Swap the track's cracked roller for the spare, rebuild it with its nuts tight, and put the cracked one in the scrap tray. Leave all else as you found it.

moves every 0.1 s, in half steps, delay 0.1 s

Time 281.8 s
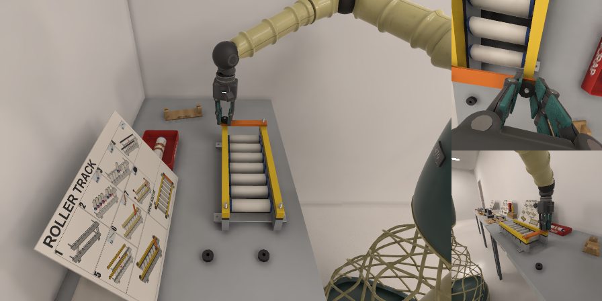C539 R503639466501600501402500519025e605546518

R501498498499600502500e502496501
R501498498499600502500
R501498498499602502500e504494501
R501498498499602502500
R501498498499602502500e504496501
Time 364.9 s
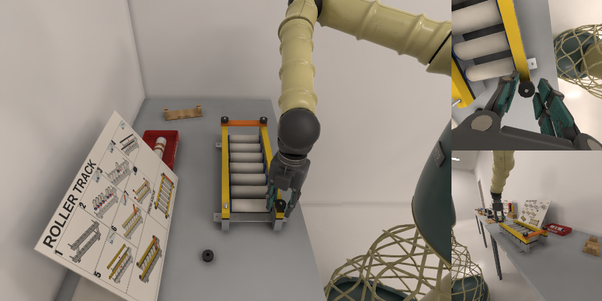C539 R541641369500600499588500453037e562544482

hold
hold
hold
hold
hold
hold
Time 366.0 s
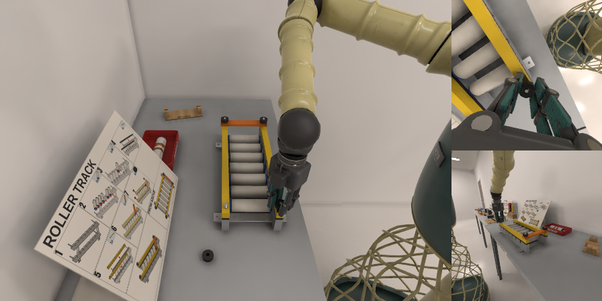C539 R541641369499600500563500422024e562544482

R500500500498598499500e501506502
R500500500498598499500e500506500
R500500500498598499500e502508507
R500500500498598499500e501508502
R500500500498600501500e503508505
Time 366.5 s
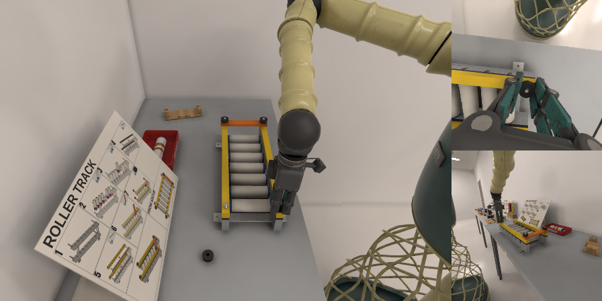C539 R541641369500600501475501403024e562545481

R500500500498602501500e501508502
R500500500498604501500e501508502
R500500500498604501500e503510505
R500500500498604501500e504510507
R500500500497604503500e504508507
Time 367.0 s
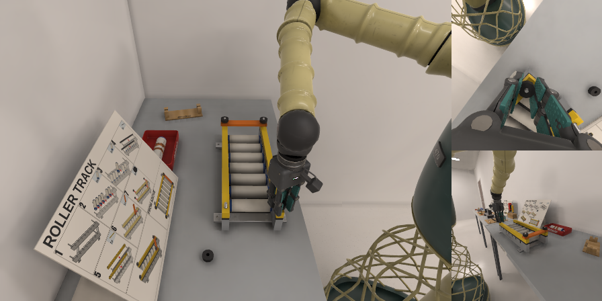C539 R541641369500600501410501457024e562547481

R500500500497604503500e503508503
R500500500499604502500e501508502
R500500500499602502500e501508502
R500500500499602502500e500506500
R500500500499604502500e500506500
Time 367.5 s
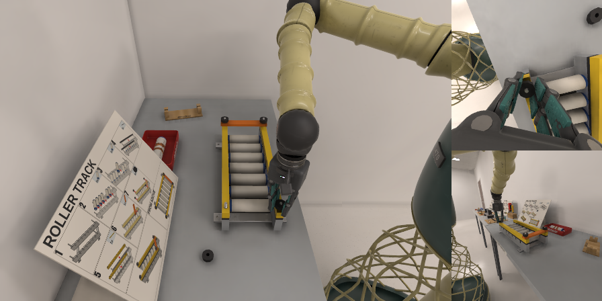C539 R541641369501600501419500559024e562549482

R500500500499604502500e501508502
R500500500499604502500e503508505
R500500500499604502500e501508502
R500500500499602502500e501508502
R500500500499604502500e503508505
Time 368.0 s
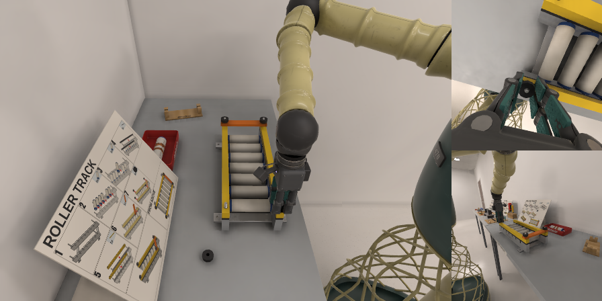C539 R541641369501600500505500600024e562551483

R500500500499604502500e503508505
R500500500499604502500e503508505
R500500500499604502500e501508502
R500500500499602502500e503512505
R500500500499576502500
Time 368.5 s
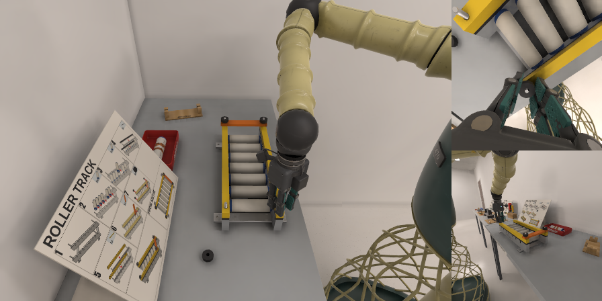C539 R541641369501600500586499552024e563554484

R500500500499534502500
R500500500499508502500
hold
R500500500499500502513
hold
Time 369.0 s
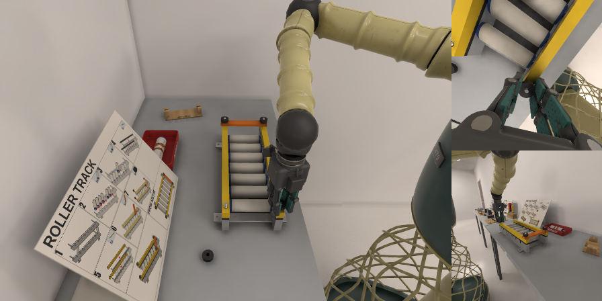C539 R541641369501600500596499529024e563554484

hold
hold
hold
R501500498500472500500
R501498498500430500500e499494498
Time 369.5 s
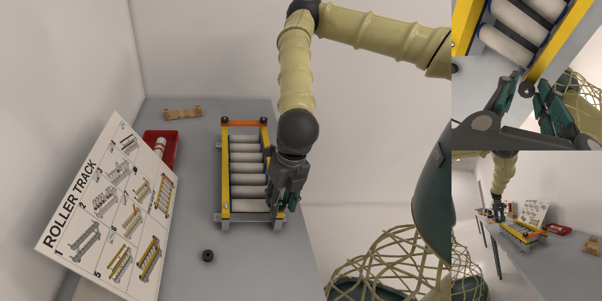C539 R541641369500600500595500531037e563554484

R501498498500404500500e499496498
R500500500502398501500e497494495
R500500500502396501500e497492495
R500500500500396500500e499492496
R500500500500396500500e499490496
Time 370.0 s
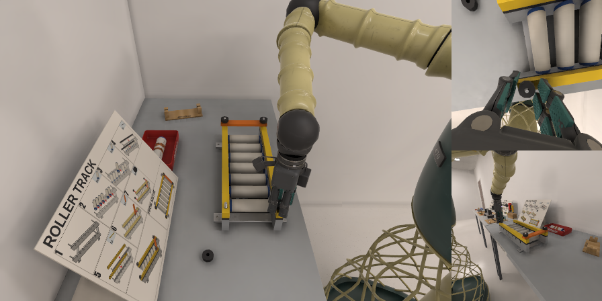C539 R541641369500600500534500594037e563553484

R500500500502396501500e499492498
R500498500502396501500e499492498
R500498500502398501500e499492498
R501500498500398500500e500492500
R501502498501396498500e499492498
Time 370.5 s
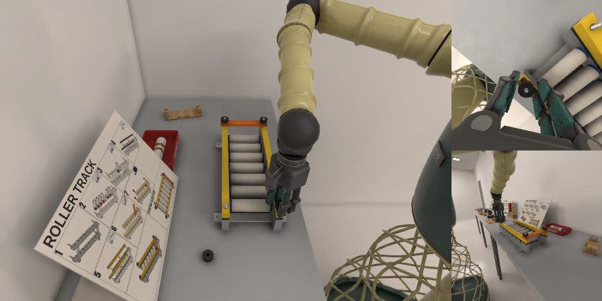C539 R541641369500600500441500581037e562550483

R500500500502396501500e498492493
R500498500502396501500e499492498
R500498500500398500500e501492498
R500500500500398500500e501492498
R500500500502396501500e500494500
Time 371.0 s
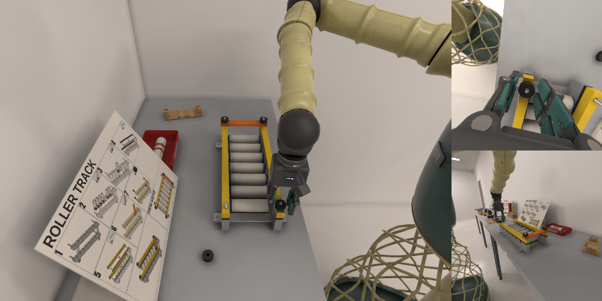C539 R541641369500600500400500496037e562548482

R500500500502396501500e500494500
R500500500500398500500e501494498
R500500500500398500500e501494498
R500498500500398500500e501494498
R501500498500400500500e499496496
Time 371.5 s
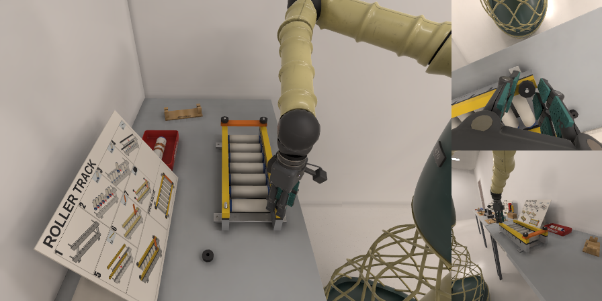C539 R541641369500600500440500420037e562546482

R501500498500400500500e499496496
R500500500502400501500e500496500
R500498500502402501500e500494500
R500498500500402500500e501494498
R500500500500402500500e501496498
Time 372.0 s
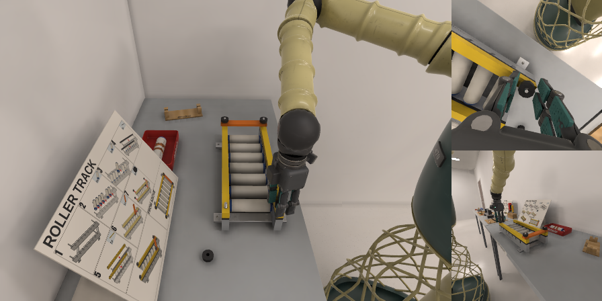C539 R541641369500600500530500405037e562545481

R500500500500402500500e501496498
R500500500500414500500e501494498
R500500500500452500500
R501500498500486500500
hold
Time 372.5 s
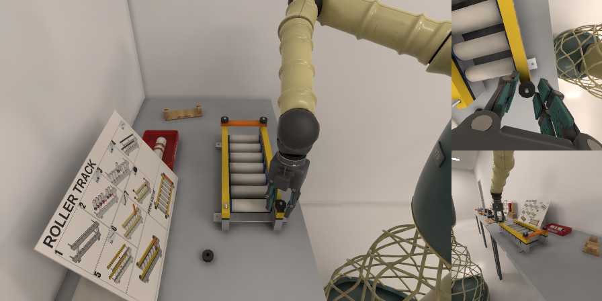C539 R541641369500600499588500453037e562543481

R500500500500500500463
hold
hold
hold
hold
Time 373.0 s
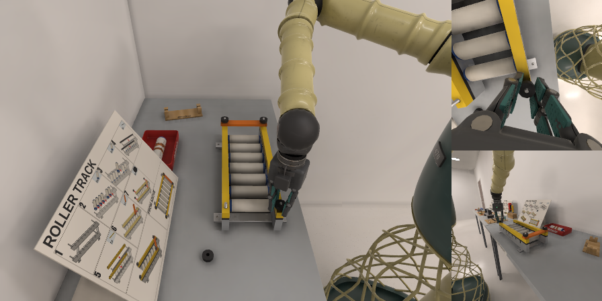C539 R541641369500600499588500453024e562543481

hold
R500500500500542500500e501506504
R500500500500584500500e501508504
R500500500500598500500e499506498
R500500500500600500500e499504502
R500500500498600499500e501506502
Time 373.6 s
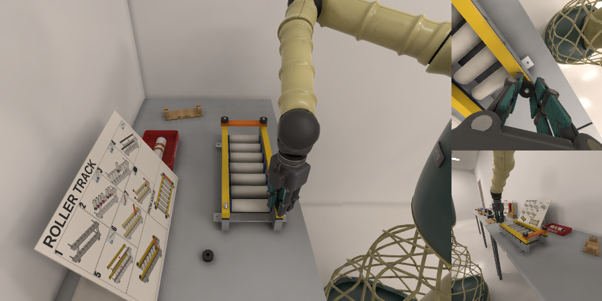C539 R541641369500600500555500417024e562544481

R500500500498600499500e501506502
R500500500498600499500e501506502
R500498500498600501500e503508505
R501498498498600501500e501508502
R501498498498600501500e501508502
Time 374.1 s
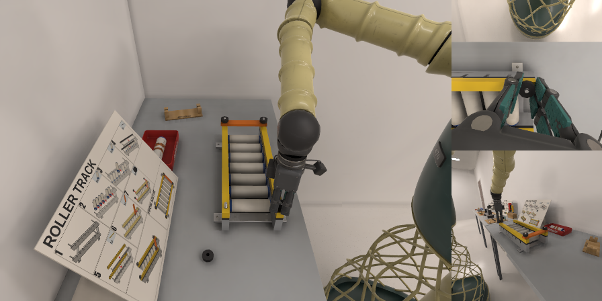C539 R541641369500600501474501404024e562546481

R501498498498600501500e501508502
R500500500498600501500e503508505
R500500500498598501500e503506505
R500500500498600501500e504508507
R500500500498600501500e504508507
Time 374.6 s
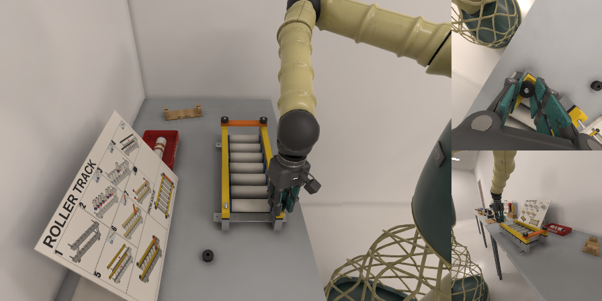C539 R541641369500600501404501474024e562547482

R500500500499600502500e502508507
R500500500499600502500e501508502
R500500500499600502500e501506502
R500500500499600502500e501506502
R500500500499600502500e501508502
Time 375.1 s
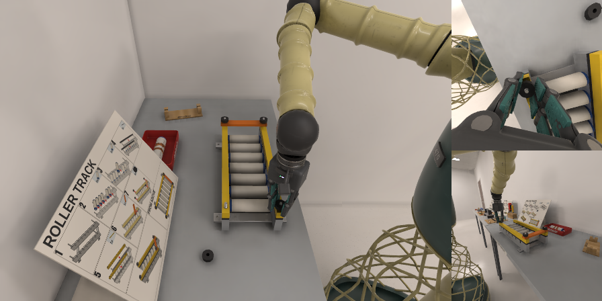C539 R541641369501600501422500563024e562549483

R500500500499602502500e501508502
R500500500500602500500e500508500
R500500500500602500500e500508500
R500500500500604500500e500508500
R500500500498604499500e503506505
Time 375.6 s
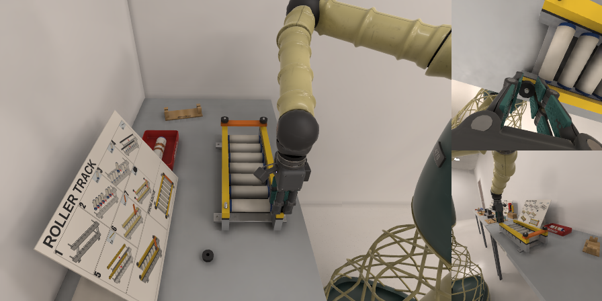C539 R541641369500600500503500600025e563552483

R500500500500582500500e500506500
R500500500500554500500
R500500500500528500500
hold
hold
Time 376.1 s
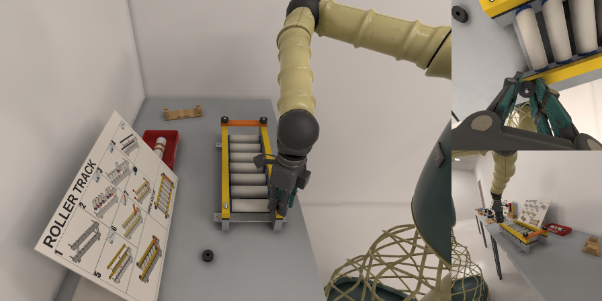C539 R541641369500600500557500582025e563552483

R500500500500506500500
R500500500500506500517
hold
hold
hold
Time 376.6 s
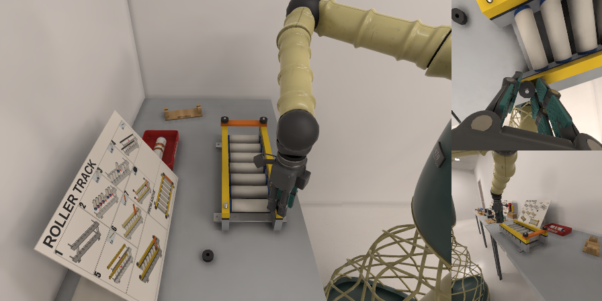C539 R541642369500600500560500580035e563553483

R502498501
hold
hold
hold
R500476500500498500500
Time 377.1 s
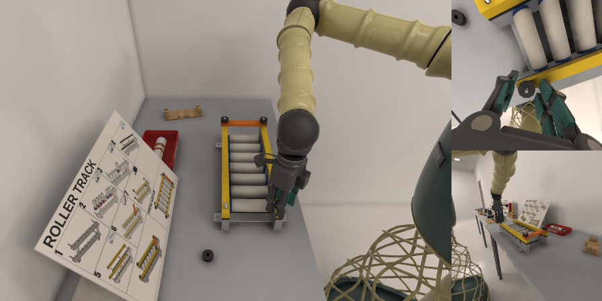C539 R541641369500600500561500579042e563552484

R497456497500492500500e504478501
R480454488500466500503e497482495
R464466479500438500500e486486477
R449480473500422500500e479490471
R442490469501418498500e473498463
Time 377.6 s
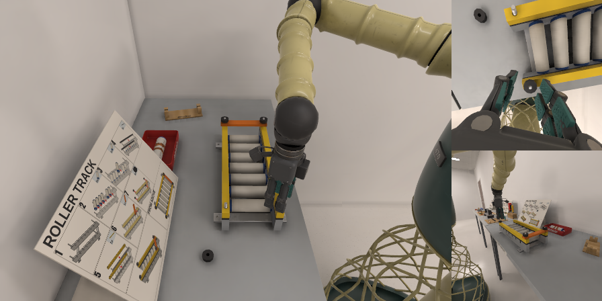C539 R537633367500600500539500592045e562548482

R440496469502416501500e471506463
R440502469502414501500e472512465
R440506469500414500500e472510459
R440508469499416502500e474510459
R440508469499414502500e475514462
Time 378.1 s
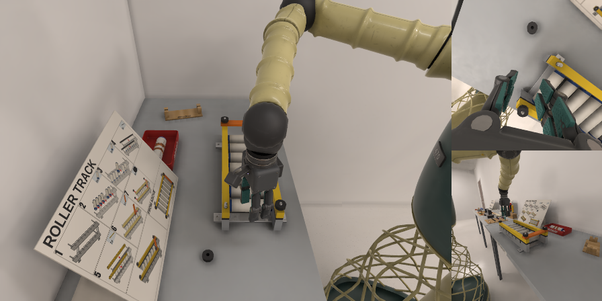C539 R521632358501600501461500592045e554550471

R442512469499414502500e475516457
R444518472501416502500e476522460
R446524472501414502500e477522458
R448532471499414502500e479524463
R451538474499416502500e481526464
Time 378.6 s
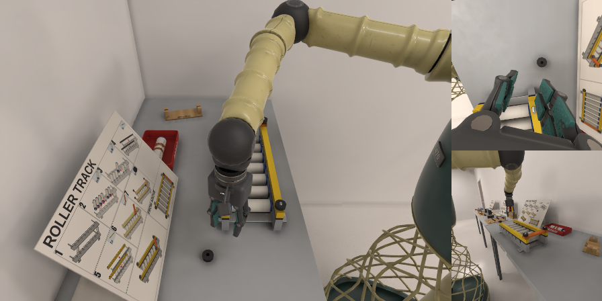C539 R505636350501600501406500535045e548554460

R460546480499416502500e484534468
R469554485499414502500e487536471
R478550490501414502500e491528481
R490548493501416502500e495528488
R493534496499426502500
